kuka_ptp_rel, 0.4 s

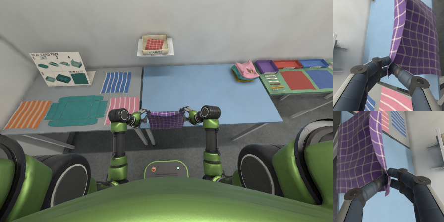R joints 4 -13 125 25 -105 -17, 468 -124 969, 67 51 -54, 64 -1 77, 0, tips 0 -6 143, 12 6 145, -12 7 145. L joints 1 -13 125 24 -105 -16, 467 107 970, 65 -53 -55, -64 1 -77, 0, tips 0 7 147, 12 -4 147, -12 -5 148. Torso joints 685. Base. Camera 97 -3 1673, 48 -2 -88, -4 -100 0

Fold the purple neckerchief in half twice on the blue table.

R: PTP_REL {A1 -0.50, A2 5.23, A3 -5.67, A4 -0.45, A5 -0.57, A6 0.54}
R: GRIP(0.5)
L: PTP_REL {A1 -0.17, A2 5.02, A3 -5.90, A4 0.00, A5 -0.04, A6 0.17}
